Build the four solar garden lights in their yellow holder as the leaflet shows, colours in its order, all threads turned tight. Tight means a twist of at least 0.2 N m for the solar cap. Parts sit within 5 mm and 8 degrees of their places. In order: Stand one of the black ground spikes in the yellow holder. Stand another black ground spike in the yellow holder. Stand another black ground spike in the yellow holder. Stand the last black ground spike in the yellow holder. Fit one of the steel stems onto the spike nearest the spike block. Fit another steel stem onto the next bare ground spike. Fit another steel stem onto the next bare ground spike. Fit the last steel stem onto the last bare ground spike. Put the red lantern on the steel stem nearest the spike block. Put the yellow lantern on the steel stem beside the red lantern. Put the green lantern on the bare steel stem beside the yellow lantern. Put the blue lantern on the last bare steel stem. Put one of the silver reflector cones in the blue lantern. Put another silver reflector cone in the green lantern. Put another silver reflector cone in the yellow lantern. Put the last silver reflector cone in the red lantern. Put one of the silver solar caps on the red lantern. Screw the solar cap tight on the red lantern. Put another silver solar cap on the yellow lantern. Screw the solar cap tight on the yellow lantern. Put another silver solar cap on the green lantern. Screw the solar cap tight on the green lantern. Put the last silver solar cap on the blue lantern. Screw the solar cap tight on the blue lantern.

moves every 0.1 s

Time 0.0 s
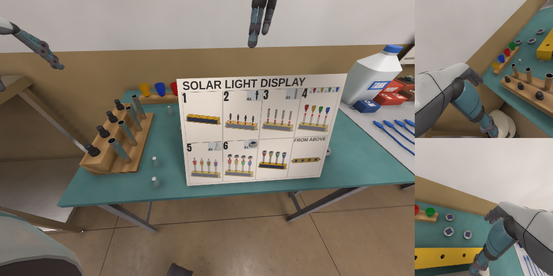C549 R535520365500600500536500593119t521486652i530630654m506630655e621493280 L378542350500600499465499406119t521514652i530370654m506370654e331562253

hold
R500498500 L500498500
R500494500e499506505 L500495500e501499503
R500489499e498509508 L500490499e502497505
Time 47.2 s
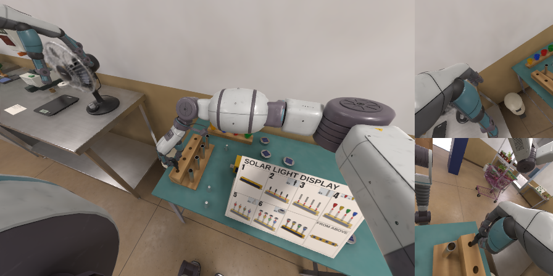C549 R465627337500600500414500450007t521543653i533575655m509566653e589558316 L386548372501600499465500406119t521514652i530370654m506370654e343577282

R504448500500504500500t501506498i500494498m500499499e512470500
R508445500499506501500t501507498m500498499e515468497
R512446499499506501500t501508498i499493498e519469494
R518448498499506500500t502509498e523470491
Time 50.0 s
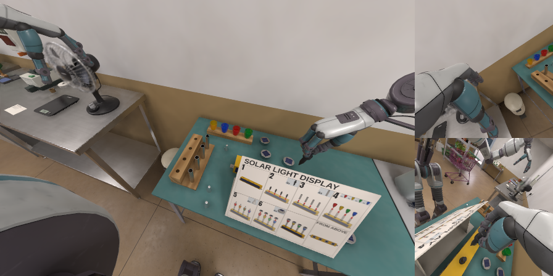C549 R597598325495600501401495510003t521545653i534575655m509562652e666542225 L387548372501600499465500406119t521514652i530370654m506370654e343578283

R546532495500506499500e503508477
R544534496500506500500e502508480
R542535496500506500500e502507481
R536538496500506499500
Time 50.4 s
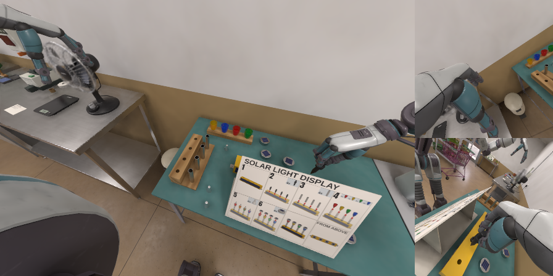C549 R615613323495600501402495519003t521544653i534575655m509562652e667545215 L386548372501600499465500406119t521514652i530370654m506370654e343577282

R529538497500505499500
R520534498500504500500
R511529499500503500500
R505520500500502499500
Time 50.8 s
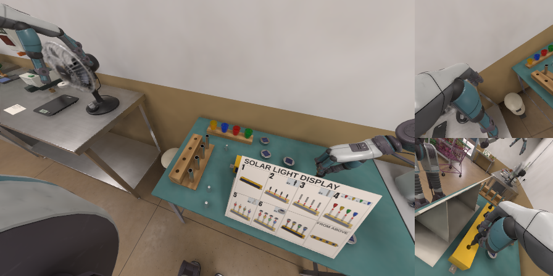C549 R623627322495600501403495524003t521544653i534575655m509562652e667550213 L386547371501600499465500406119t521514652i530370654m506370654e342577282

R501511500
R500505500
Rt505509498i497490497
hold
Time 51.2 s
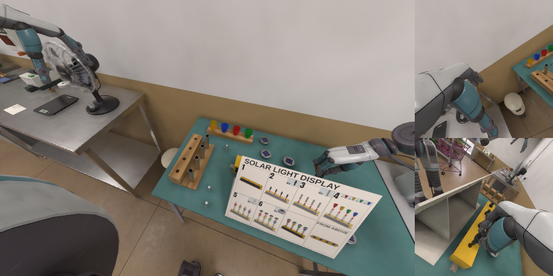C549 R623629322495600501403495524004t521544653i534575655m509562652e667551213 L386548371501600499465500406119t521514652i530370654m506370654e343577282

hold
R500502500499500501500
R501506501499500503500
R501514501
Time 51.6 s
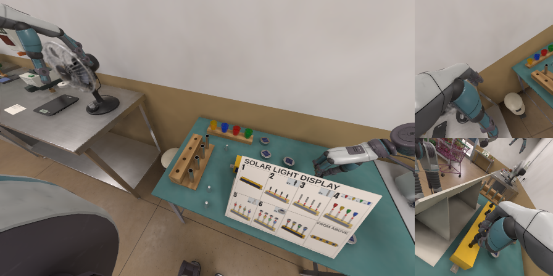C549 R623630323493600500403493525004t522544653i533575655m509562652e667552214 L386548371501600499465500406119t521514652i530370654m506370654e343577282

R500520501e499504505
R499522500e499504506
R500522500
R500524499t502510497
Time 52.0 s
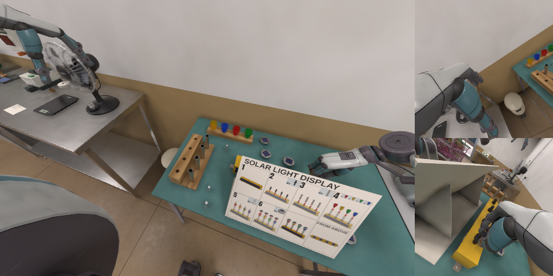C549 R623640323493600500403493524004t522544653i533575655m509562652e667554216 L386548372501600499465500406119t521514652i530370654m506370654e343577282

R500521500
R500513500
hold
hold
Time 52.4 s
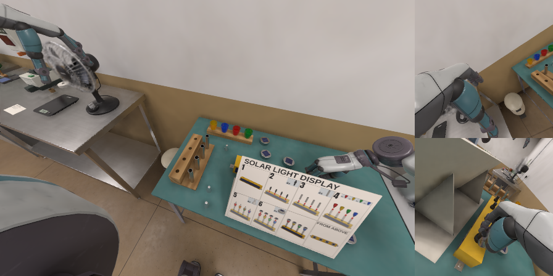C549 R623645323493600500403493524004t521544653i533575655m509562652e666556217 L386548371501600499465500406119t521514652i530370654m506370654e343577282

hold
R500502500t502507498i499492497
R500504500t501502499i500497499
Rt500499500i500501500
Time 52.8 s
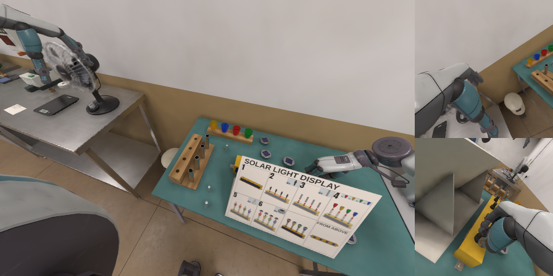C549 R623645323493600500403493524005t521543653i534575655m509562652e666557217 L386548372501600499465500406119t521514652i530370654m506370654e343577282

R500503500m500501500
Rt500499500i499501500m500502500
Rt500499500i500501500
Rt500497500i500503500m500504500
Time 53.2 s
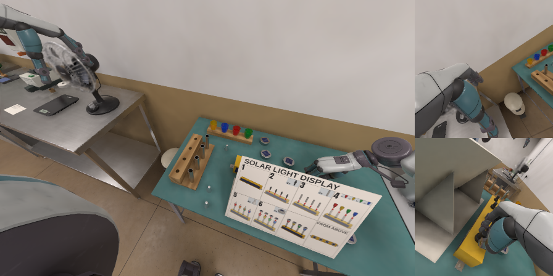C549 R623646323493600500403493524008t521542653i533577655m509564651e666557217 L386548372501600499465500406119t521514652i530370654m506370654e343577282

Rt500496500i500504500
Rt501496500
R500498500i500501500m500502501
R500484500t500496500i500502500m500509502
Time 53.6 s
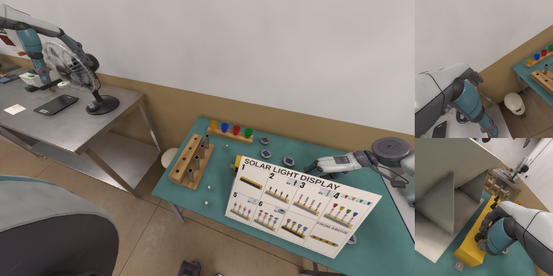C549 R623645323493600500403493524015t522538653i533581655m509567652e666557217 L386548371501600499465500406119t521514652i530370654m506370654e343577282

R498471501t500494500i500505499m500515502e502488497
R490469505t500493500i500507499m500516502
R480475510i500504500
R468482517499500499500i501501500m500505501
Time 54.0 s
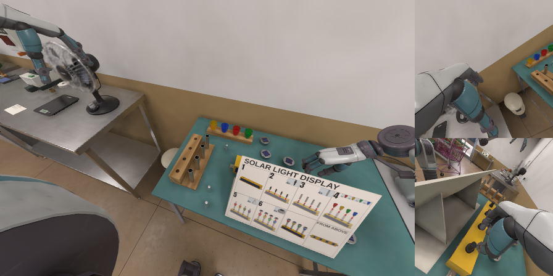C548 R617633326493600500403493525034t521531653i533587655m509584654e667553217 L386548372501600499465500406119t521514652i530370654m506370654e343577283

R459486522e497498526
R453489524i500499500m500501500e495498530
R452491524e494500532
R452493524501500500500e493501534
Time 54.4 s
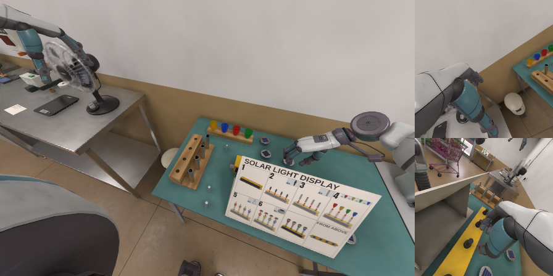C549 R597629336494600499403495525034t521531653i533586655m509585654e664552230 L387548372501600499465499406119t521514652i530370654m506370654e343577282

R452496523501500499500e491502535
R453495524e489501536
R453496524e487500538
R452499523500500500500e486502539
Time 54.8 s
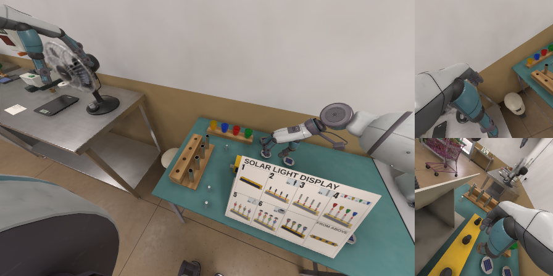C549 R577627346496600499403496525034t521531653i533585655m509585654e660553246 L387548372500600499465499406119t521514652i530370654m506370654e343577282

R452498524e484501539
R452499524501501499500e481501540
R453498524e479500539
R452500523e477501540
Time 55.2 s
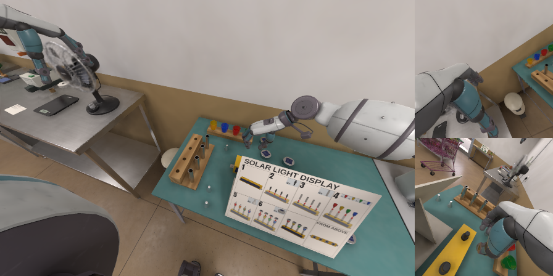C549 R556627357497600499403497525034t521531653i533585655m509585654e651553264 L387548372501600499465500406119t521514652i530370654m506370654e343577282

R452501523e475501540
R452502524501500499500e472501539
R453501525e470500538
R453502524e468501537
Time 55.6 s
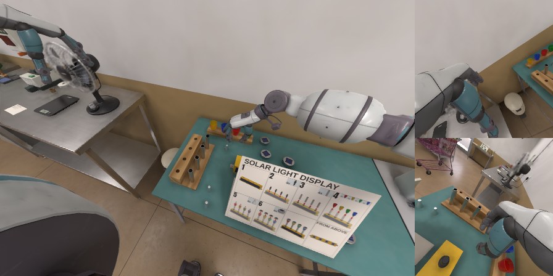C549 R536627367498600500403498525034t521531653i533585655m509585654e639553281 L387548372500600499465499406119t521514652i530370654m506370654e343577283

R452505523e467503536
R452504524501500499500e465502535
R453506523e463503533
R456507522e464504529
